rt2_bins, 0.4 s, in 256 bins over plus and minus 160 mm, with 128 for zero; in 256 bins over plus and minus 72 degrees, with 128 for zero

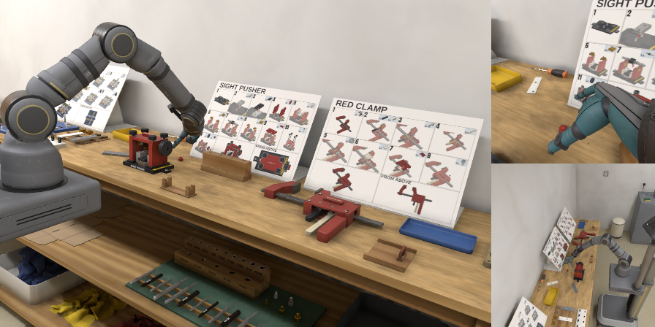R 599 18 65, 0 64 -77, 100 0 0, 60, tips 12 -10 103, 13 89 104, 5 37 63. Base. Camera -444 -924 422, 80 53 -28, 57 -82 7

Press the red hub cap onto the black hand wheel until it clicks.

0 128 128 122 128 128 128 154 128 142 128 128 114 129 128 128 128 128 128 128
